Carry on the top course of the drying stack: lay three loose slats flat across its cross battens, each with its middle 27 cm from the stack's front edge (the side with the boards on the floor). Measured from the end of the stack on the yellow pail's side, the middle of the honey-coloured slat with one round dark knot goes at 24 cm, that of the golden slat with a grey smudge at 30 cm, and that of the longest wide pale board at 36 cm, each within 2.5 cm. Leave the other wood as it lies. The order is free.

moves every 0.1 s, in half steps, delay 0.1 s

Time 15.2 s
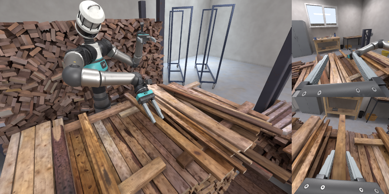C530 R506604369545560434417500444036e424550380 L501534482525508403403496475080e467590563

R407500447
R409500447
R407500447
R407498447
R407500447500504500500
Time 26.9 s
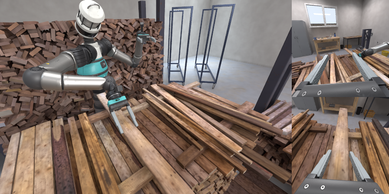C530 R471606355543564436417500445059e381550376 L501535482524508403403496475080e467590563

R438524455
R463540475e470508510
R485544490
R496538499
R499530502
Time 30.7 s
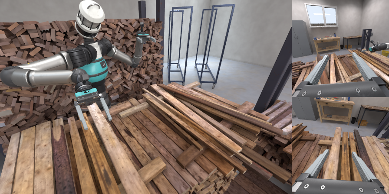C530 R451586346546553429416500445078e356551386 L501535482525508403403496475080e467590563

hold
hold
hold
hold
hold
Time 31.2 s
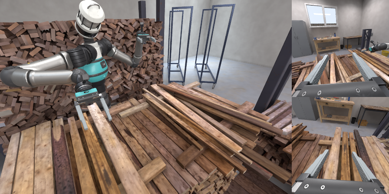C530 R451586346546553429416500445078e356551386 L501535482525508403403496475080e467590563

done
